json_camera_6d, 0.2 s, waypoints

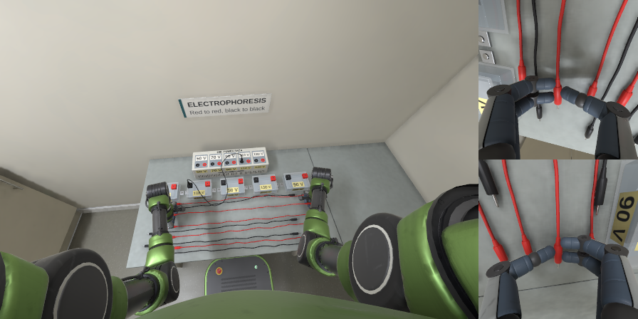R 368 238 960, -1 47 88, -9 -88 46, 7, tips 0 -13 128, 12 11 130, -12 11 130. L -335 289 927, -2 40 92, 11 91 -40, 6, tips 0 12 127, 12 -12 130, -12 -12 130. Base. Camera 1775, 0 -55 -84
{"right": {"position": [0.368, 0.238, 0.960], "rotation": [-0.996, 0.080, -0.051, -0.094, -0.881, 0.464], "gripper": 0.007, "thumb": [0.000, -0.013, 0.128], "index": [0.012, 0.011, 0.130], "middle": [-0.012, 0.011, 0.130]}, "left": {"position": [-0.335, 0.289, 0.927], "rotation": [0.993, -0.097, 0.064, 0.115, 0.910, -0.398], "gripper": 0.006, "thumb": [0.000, 0.012, 0.127], "index": [0.012, -0.012, 0.130], "middle": [-0.012, -0.012, 0.130]}, "base": [0.000, 0.000, 0.000]}

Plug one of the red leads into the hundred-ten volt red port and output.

{"right": {"position": [0.368, 0.239, 0.961], "rotation": [-0.996, 0.080, -0.051, -0.094, -0.878, 0.469], "gripper": 0.000, "thumb": [0.000, -0.011, 0.128], "index": [0.012, 0.010, 0.129], "middle": [-0.012, 0.010, 0.129]}, "left": {"position": [-0.335, 0.288, 0.927], "rotation": [0.993, -0.097, 0.065, 0.115, 0.910, -0.399], "gripper": 0.000, "thumb": [0.000, 0.009, 0.126], "index": [0.012, -0.010, 0.129], "middle": [-0.012, -0.010, 0.129]}, "base": [-0.001, 0.000, 0.000]}
